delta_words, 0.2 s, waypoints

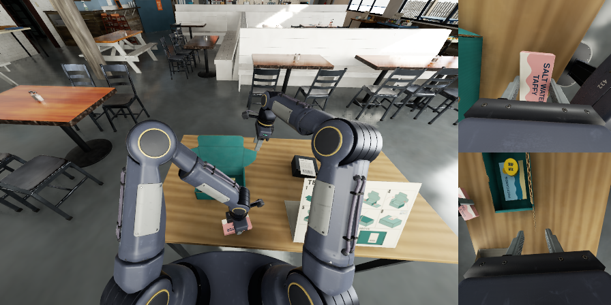R 130 494 529, -14 99 0, 3 0 100, 44. L 33 686 234, 0 100 0, 23 0 -97, 57. Base. Head 0 46. Camera 744, 0 72 69, 100 0 0

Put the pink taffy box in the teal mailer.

R right 0 tipaway 0 L left 4 up 36 away 32 ccw 16 close 6 B500500500 E500500
